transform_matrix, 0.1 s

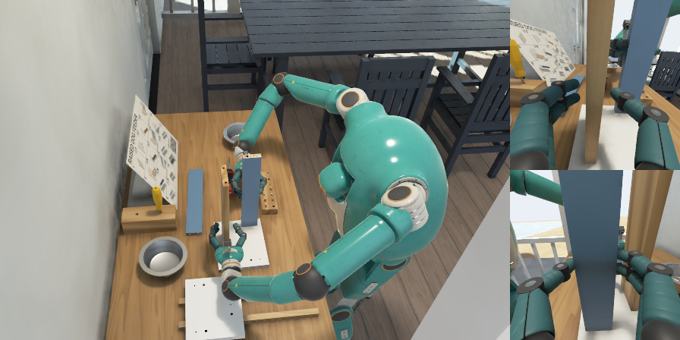R 411 -81 189, -2 100 0, 100 2 1, 53, tips 0 -35 145, 12 35 146, -12 35 146. L 504 26 130, 2 -100 0, -100 -2 0, 45, tips 0 32 146, 12 -31 147, -12 -30 147. Base. Camera 561 966 1283, -11 -72 -68, -99 12 4
right matrix: -0.006 1.000 -0.021 0.411 0.002 0.021 1.000 -0.081 1.000 0.006 -0.002 0.189; gripper: 0.053; thumb: 0.000 -0.035 0.145; index: 0.012 0.035 0.146; middle: -0.012 0.035 0.146
left matrix: 0.004 -1.000 0.024 0.504 -0.001 -0.024 -1.000 0.026 1.000 0.004 -0.002 0.130; gripper: 0.045; thumb: 0.000 0.032 0.146; index: 0.012 -0.031 0.147; middle: -0.012 -0.030 0.147
base: 0.000 0.000 0.000

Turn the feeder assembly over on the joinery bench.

right matrix: -0.004 1.000 -0.019 0.411 0.003 0.019 1.000 -0.081 1.000 0.004 -0.003 0.188; gripper: 0.038; thumb: 0.000 0.005 0.128; index: 0.012 0.002 0.136; middle: -0.012 0.003 0.136
left matrix: 0.005 -1.000 0.026 0.503 -0.003 -0.026 -1.000 0.018 1.000 0.005 -0.003 0.130; thumb: 0.000 0.031 0.146
